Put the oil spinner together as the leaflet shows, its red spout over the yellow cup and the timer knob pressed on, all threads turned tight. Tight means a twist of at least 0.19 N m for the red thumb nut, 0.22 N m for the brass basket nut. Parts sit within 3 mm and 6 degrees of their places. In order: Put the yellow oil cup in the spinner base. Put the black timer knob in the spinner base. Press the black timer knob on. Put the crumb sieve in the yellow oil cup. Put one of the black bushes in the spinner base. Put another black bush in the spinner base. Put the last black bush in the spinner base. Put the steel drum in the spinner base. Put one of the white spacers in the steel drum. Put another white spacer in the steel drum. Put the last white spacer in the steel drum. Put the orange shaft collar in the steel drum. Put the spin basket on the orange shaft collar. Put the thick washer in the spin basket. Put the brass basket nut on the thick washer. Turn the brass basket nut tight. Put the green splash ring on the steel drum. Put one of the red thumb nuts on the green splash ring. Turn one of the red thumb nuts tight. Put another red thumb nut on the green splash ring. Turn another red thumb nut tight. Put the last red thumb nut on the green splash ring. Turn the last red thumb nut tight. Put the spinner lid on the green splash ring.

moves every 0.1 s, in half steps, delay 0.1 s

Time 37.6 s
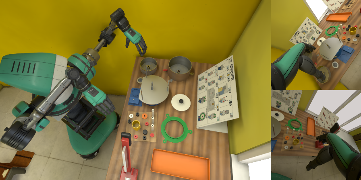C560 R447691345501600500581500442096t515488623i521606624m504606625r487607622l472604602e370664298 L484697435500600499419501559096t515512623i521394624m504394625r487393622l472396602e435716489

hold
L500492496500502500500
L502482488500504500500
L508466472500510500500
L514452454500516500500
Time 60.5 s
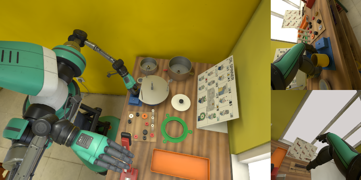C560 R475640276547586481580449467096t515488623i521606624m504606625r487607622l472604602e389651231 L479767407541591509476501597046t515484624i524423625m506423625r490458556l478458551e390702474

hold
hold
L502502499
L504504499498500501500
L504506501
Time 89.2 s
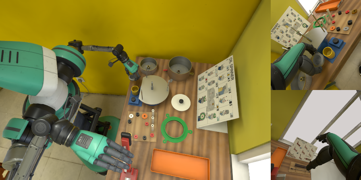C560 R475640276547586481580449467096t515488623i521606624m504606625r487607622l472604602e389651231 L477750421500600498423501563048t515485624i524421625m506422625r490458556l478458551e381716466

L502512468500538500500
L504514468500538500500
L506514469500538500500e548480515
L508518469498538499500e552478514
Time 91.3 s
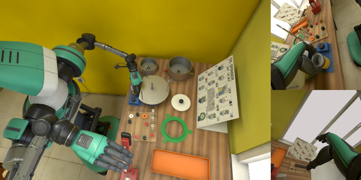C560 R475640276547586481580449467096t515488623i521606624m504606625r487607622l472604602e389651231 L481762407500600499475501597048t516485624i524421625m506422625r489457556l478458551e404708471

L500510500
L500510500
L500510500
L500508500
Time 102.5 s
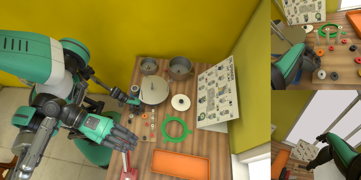C560 R479640289547586481580449467096t515488623i521606624m504606625r487607622l472604602e392651244 L484772362510590458403500476007t516469624i515437625m507456567r490460559l479460553e393748434

Lm500500497r500499498l500499498
hold
L498498501
L492488506500504500500m500499499r499499499l500499499
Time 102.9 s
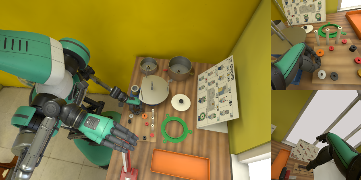C560 R479640289547586481580449467096t515488623i521606624m504606625r487607622l472604602e392651244 L484771362510590458403500476008t516469624i516437625m507456564r490459557l478459551e393748434

L486476513500510500500
L478460529500522500500e505484559
L472446546500530500500r500498499e509472585
L475436564500536500500e513460600
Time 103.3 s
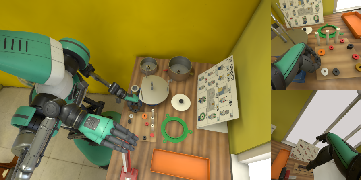C560 R479640288547586481580449467096t515488623i521606624m504606625r487607622l472604602e392651244 L480766366506590457401500486008t516469624i516437625m507455563r490458556l478458551e393746440

L486432571500538502500
L502432575500540502500
L517432572500540502500
L533432566500540500500
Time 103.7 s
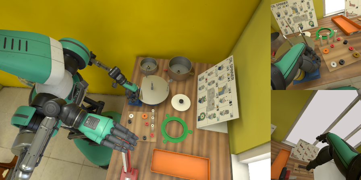C560 R479640289547586481580449467096t515488623i521606624m504606625r487607622l472604602e392651244 L477752381495590457401500512008t515469624i516437625m507455563r490457555l478458550e396737460

L547430559500540500500
L559432552500540500500
L568432542498540501500
L576436532498538501500
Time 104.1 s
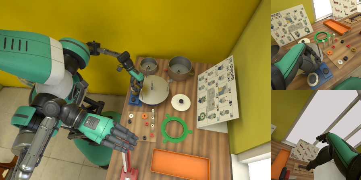C560 R479640289547586481580449467096t515488623i521606624m504606625r487607622l472604602e392651244 L486739393484591461408500539008t515469624i516437625m507455563r490457555l478458550e408727472

L583440523498538500500e604470487
L587444514500538500500t502485496e609474470
L591448507500538500500e613474453
L595452500500538500500
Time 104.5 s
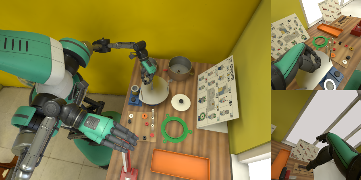C560 R479640289547586480580449467096t515488623i521606624m504606625r487607622l472604602e392651244 L502727397473590466422500563008t516469624i516437625m507455563r490457555l478458550e429720471

L597456494498538500500
L599460490499538498500
L600468488500536498500
L593482491500534498500
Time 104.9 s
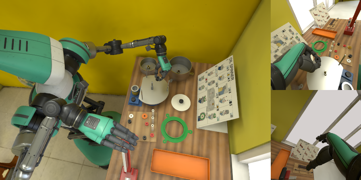C560 R479640289547586480580449467096t515488623i521606624m504606625r487607622l472604602e392651244 L522718397465590474442501582008t516469624i516437625m507455563r490457555l478458550e452713457

L580496494500530498500
L554508497500520498500
L531512500500510498500
L514510502
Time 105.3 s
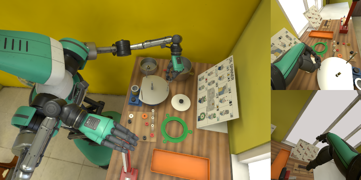C560 R479640288547586481580449467096t515488623i521606624m504606625r487607622l472604602e392651244 L536718396461590481459501591008t516469624i516437625m507455563r490457555l478458550e467698441

hold
L500500500500500498500
hold
hold
hold
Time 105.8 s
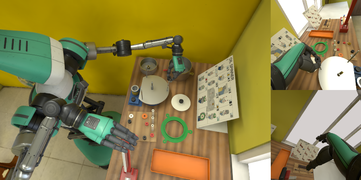C560 R479640289547586481580449467096t515488623i521606624m504606625r487607622l472604602e392651244 L537718396462590481460502592008t516469624i516437625m507455563r490457555l478458550e468697439

L502504500
L502508500
L502510500
L500510500
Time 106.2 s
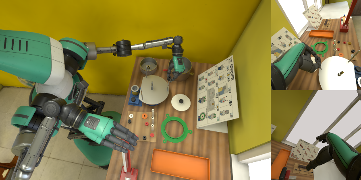C560 R479640289547586481580449467096t515488623i521606624m504606625r487607622l472604602e392651244 L537719396462590481460502591008t516469624i516437625m507455563r490457555l478458550e468697438

L500510500
L500510500
L500510500
L500512500
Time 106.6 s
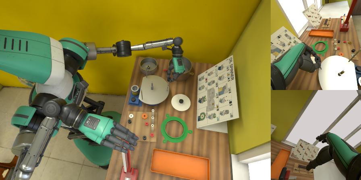C560 R479640289547586481580449467096t515488623i521606624m504606625r487607622l472604602e392651244 L537722396462590481460502591008t516469624i516437625m507455563r490457555l478458550e468698438

L500512500
L500512500
L500510500
L500510500
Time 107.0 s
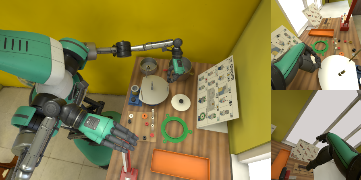C560 R479640289547586481580449467096t515488623i521606624m504606625r487607622l472604602e392651244 L537724396462590481459502591008t516469624i516437625m507455563r490457555l478458550e468699438

L500510500
L500510500
hold
hold
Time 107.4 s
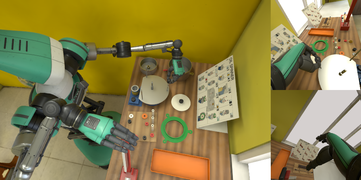C560 R479640289547586481580449467096t515488623i521606624m504606625r487607622l472604602e392651244 L537726396462590481460502591008t516469624i516437625m507455563r490457555l478458550e468699438

hold
L500512500
L500526500
L500546500
L500556500
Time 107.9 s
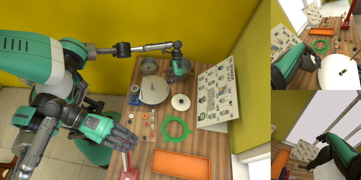C560 R479640289547586481580449467096t515488623i521606624m504606625r487607622l472604602e392651244 L537729396462590481459502591008t517469624i516437625m507455563r490457555l478458550e467700438

L498564501
L500562500
L500564500
L500562500
